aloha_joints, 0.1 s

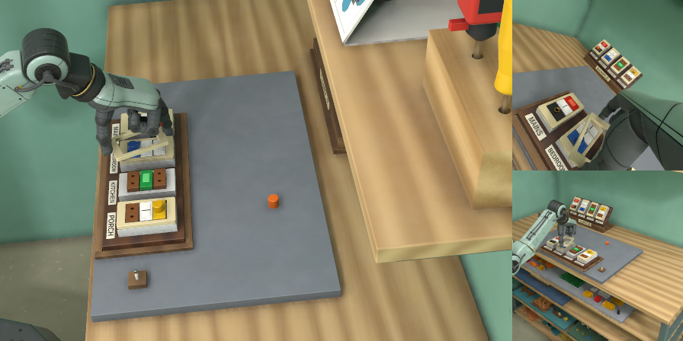R joints 7 -5 126 11 -85 -14, 507 2 106, 0 1 -100, 99 17 0, 66, tips 20 -2 149, 20 112 150, 8 54 76, -14 51 68. Torso joints 687. Camera 460 -1171 1071, 16 72 -68, 96 -26 -5
[0.131, -0.092, 2.202, 0.190, -1.490, -0.250, 0.57, 0.020, -0.002, 0.149, 0.020, 0.112, 0.150, 0.008, 0.054, 0.076, -0.014, 0.051, 0.068, 0.687]

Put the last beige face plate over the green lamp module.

[0.177, -0.108, 2.204, 0.076, -1.454, -0.108, 0.43, 0.020, 0.010, 0.150, 0.020, 0.103, 0.151, 0.008, 0.053, 0.077, -0.014, 0.051, 0.068, 0.687]
